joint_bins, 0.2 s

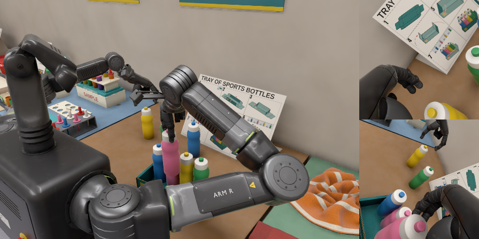R joints 93 40 -51 127 90 -91 36, 357 -77 268, 0 0 -100, 64 77 0, 35, tips 15 20 124, 24 71 126, 6 69 125, -10 43 56, -22 41 51. L joints 103 51 -87 79 96 -63 -4, 609 279 187, 0 -1 -100, -85 52 0, 73, tips 15 -3 125, 24 -91 126, 7 -90 126, -10 -40 66, -22 -39 60. Torso joints 242. Base. Camera -174 -550 699, 68 56 -48, 61 -79 -4

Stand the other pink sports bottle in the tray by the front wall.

119 116 114 135 106 135 140 51 129 130 128 128 127 128 128 127 129 128 128 128 128 128 128 128 128 128 129 128 128 128 195 128 128 128 128 128 128 128 128 128 128 128 128 128 128 128 128 128 128 128
